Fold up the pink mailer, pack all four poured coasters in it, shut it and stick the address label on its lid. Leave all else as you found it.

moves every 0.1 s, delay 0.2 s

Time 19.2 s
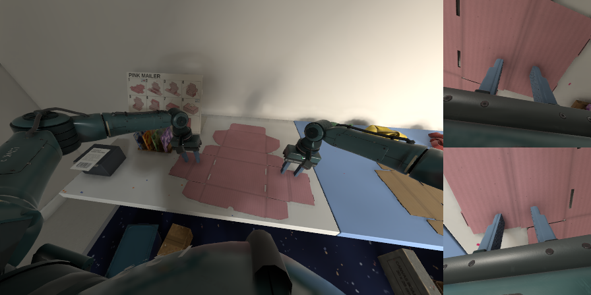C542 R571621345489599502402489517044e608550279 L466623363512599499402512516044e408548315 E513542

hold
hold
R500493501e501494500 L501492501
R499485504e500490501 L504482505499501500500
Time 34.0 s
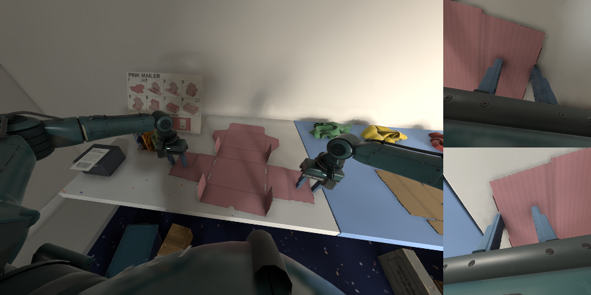C542 R580622327490599503403490524046e622547264 L453623357509600497403510522046e398547308 E513542

R489486502 L511485497
R486482503e498489504 L513482497
R483482503e497491505 L516482496
R480482504501499504500e497494505 L520483495499501496500
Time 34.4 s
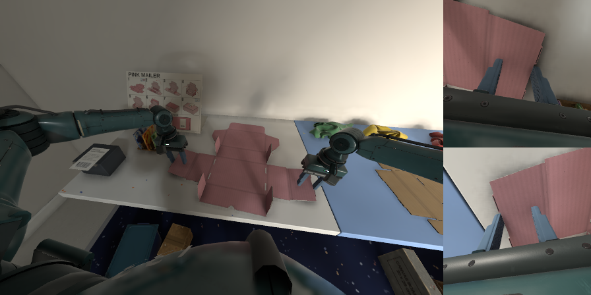C542 R579616328490599503404490524046e622545264 L454618357509600498403510522047e398543308 E513542

R476484505501499507500 L523484494498501493500
R473486506502499510500 L527486493497501490500
R471490506503499513500 L529490492497501487500
R470496507503499515500 L530496492496501485500
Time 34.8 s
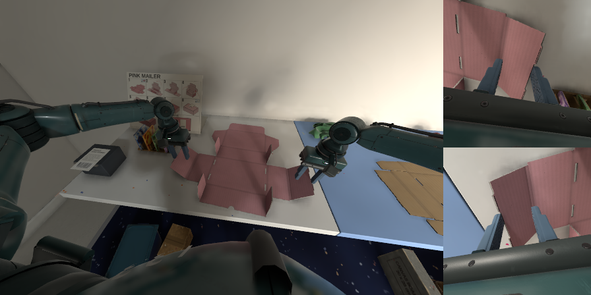C542 R575608329488599504404488524046e621542266 L459610357512599497403512522046e398541309 E513542

R470502507503500517500 L529502492495501484500
R472508506503500517500 L528509492495500483500
R477514505503500516500 L524515493495500484500
R487521503501500508500 L513522495497500492500
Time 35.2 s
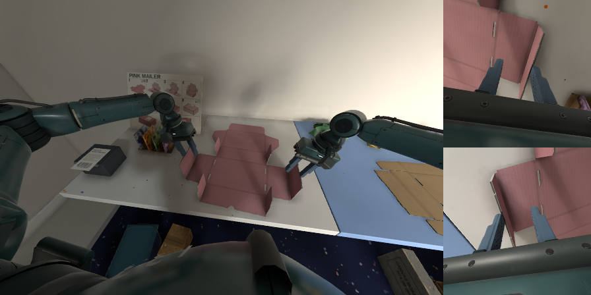C542 R564602332470595508408469523043e621543267 L470604355530595494407530522044e399542310 E513542

R497525501499500499500 L504525499499500501500
R504520499498500491500e494498508 L496520501502501509500
R511525496497500485500e490495514 L490525502504500515500
R511527498496500482500 L489528503505500518500
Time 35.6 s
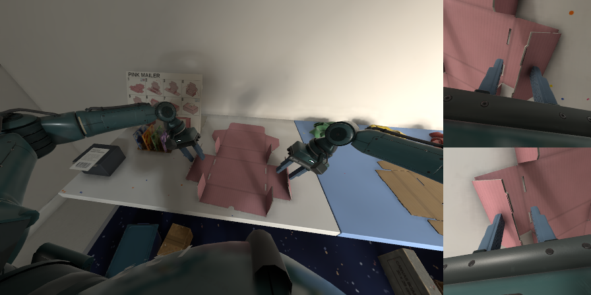C542 R558608333460591510411459522044e620548266 L475610352540591491411541520044e399546309 E513542

R508526498496500483500 L492525503504500517500
R504518499498500488500 L496519502503500512500
R500514500499500494500 L500514500501500506500
R495508501 L505507499
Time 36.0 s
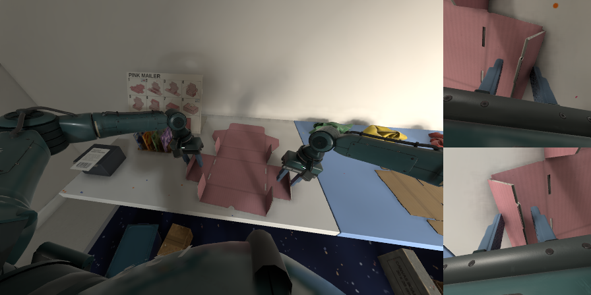C542 R562618332483598504404482524044e615547272 L471620354517598496404517522045e405546313 E513542

R493503501 L506502498
R493498501 L506499498
R494496501 L506496498
R493492501500499502500 L506492498
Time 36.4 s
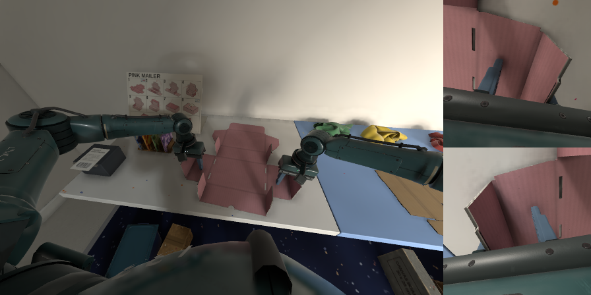C542 R562622332490599503404489524045e613547274 L471623354510599497403511522046e407547314 E513542

R493488501 L507488498500500498500e499492500
R491484502 L508485498
R490482502 L510483498
R487481503 L512481497
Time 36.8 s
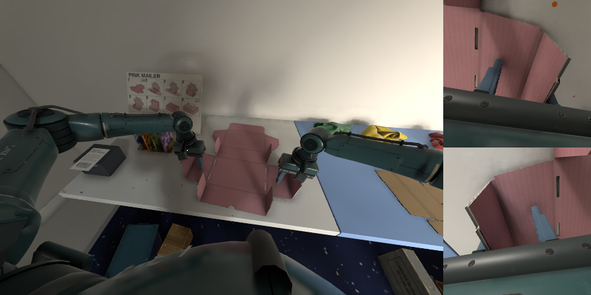C542 R562620332490599503403490524045e613546275 L471621353510599497403510522046e407546314 E513542

R485481503 L515481496500501498500
R483482504 L517483496
R484486503 L515486496
R498494500 L502493499
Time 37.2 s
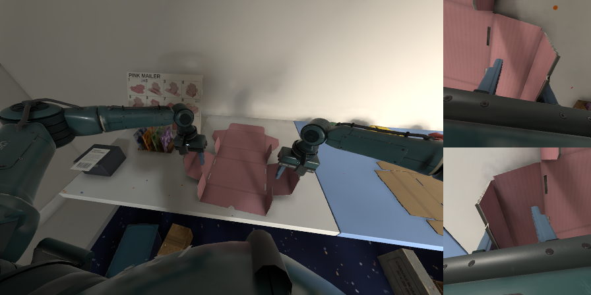C542 R559612333490600503403490524045e612543276 L474614353509600498403510522046e408543315 E513542

R514499497 L486499503
R526499494e517497482 L474500506
R530496493e518495480 L470497507
R528488493e516491482 L471488507
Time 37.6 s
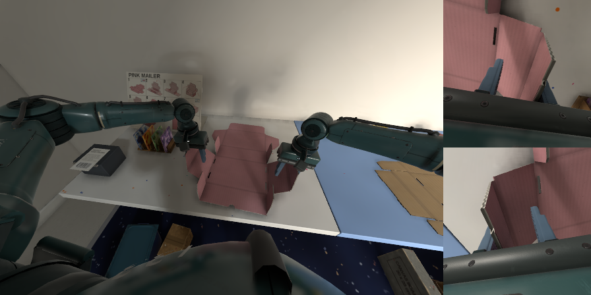C542 R559609332489599503403489523044e613542275 L474610353511599497403511523044e407542314 E513542

R523479494e512491485 L477478506
R513467497e507487490 L487467503e494492496
R505464499e503487496 L495464501e496486496
R500476500e500489499 L499476500
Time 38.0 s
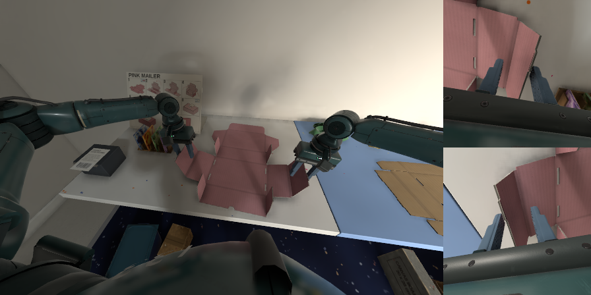C542 R571604329488599503404488523044e620540267 L462606355512599497403512523044e400540310 E513542

Re499494501
hold
R500500501
R498500501500498500540 L501500501500501500540
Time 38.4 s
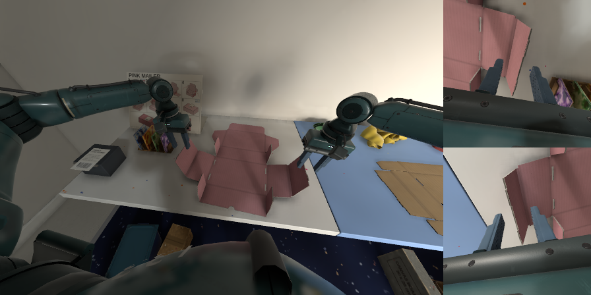C542 R572594329488599503404488523044e620535266 L461595356512599497403512523044e398536309 E513542

R489500503502490500540 L506500504501508500540
R477502506504479500540 L513501509502517501540
R465503510506468500540 L520502514502527501536
R456503512507460501540 L524503518503534500500
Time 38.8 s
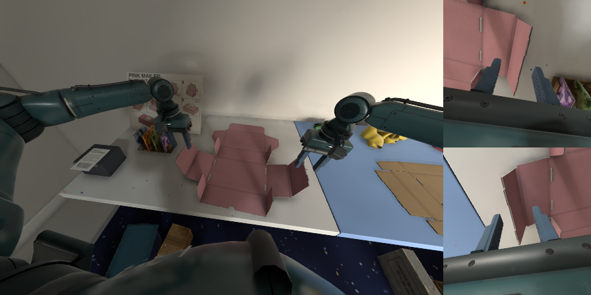C542 R570594330488599503402487517053e619535267 L462595356512599497405512527056e400536310 E513542

R453503513508457501537 L526503520503538500500
R452503513509456501500e474504525 L527503520504539500500e532500516
R451503512509455501500e471502525 L529502520504539500500e536499516
R450504512509455501500e470504523 L528502521504539500500e535502513
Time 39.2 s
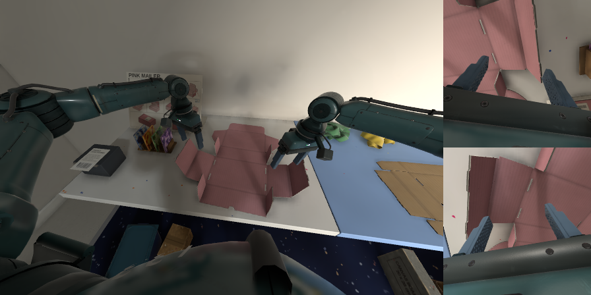C542 R553595335485599506408488463089e611538277 L472597364510599496427510568092e411537316 E513542

R448509513508457501500e463508524 L528502521504540500500e538502512
R446515514508460501500 L528504521504539500500
R448529512506472502500 L527512520504537500500
R453541511504485502500 L525522518504533500500
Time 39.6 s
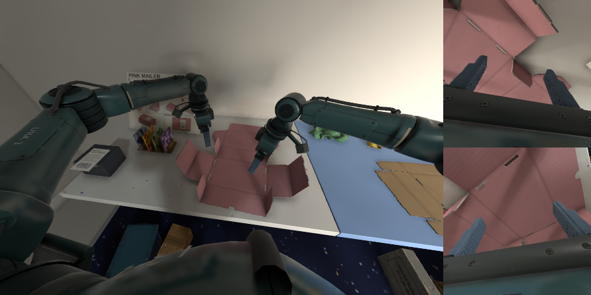C542 R531598341480598506450495413108e598540287 L484598373508600496477505597092e426538322 E513542

R462545509502495502500 L518533513503521500500
R472541507502499502500 L509540506
R485534504 L502536501501501500500
R495526502e492512500 L500526499
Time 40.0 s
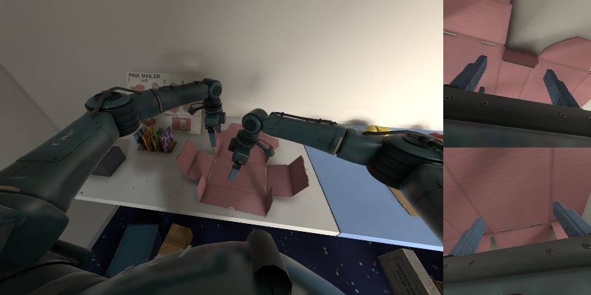C542 R511613345476597505477499403108e581550294 L494606380506600498522501598092e442543325 E513542

R500515501e497504500 L500512495
R501507500 L499502492
L497495493
L497493494
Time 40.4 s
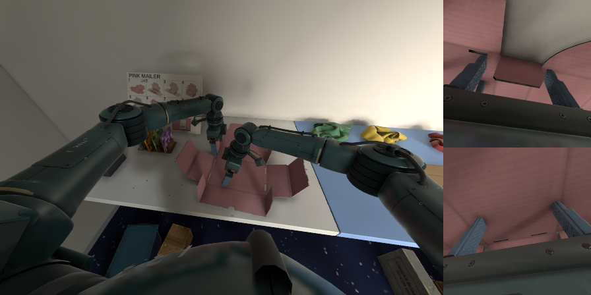C542 R507622347475597506477500403108e576555295 L494617379506600498523500597092e443549325 E513542

L498491493e493491501
L498490491
L497488488
L496487485
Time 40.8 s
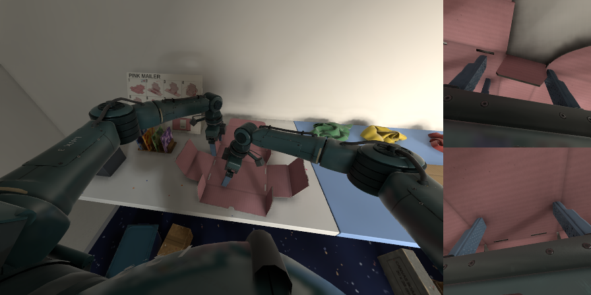C542 R507622347475597506477500403108e576554295 L493614377506600499523499597093e439547325 E513542

L495489482
L494492479
L494494476496500501500
L493496474494501502500
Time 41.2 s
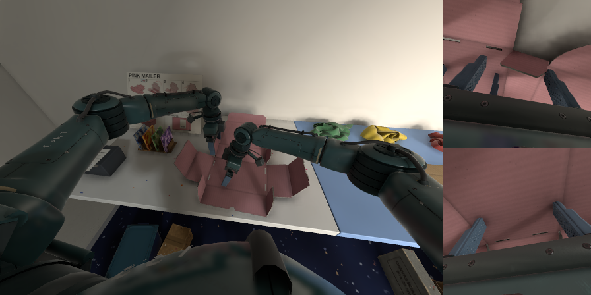C542 R507622346475597506477500403108e576554295 L492608373507600501522498597093e433543324 E513542

L493499473491501503500
L493502473489501503500
L493506475488501503500
L493509478488500503500
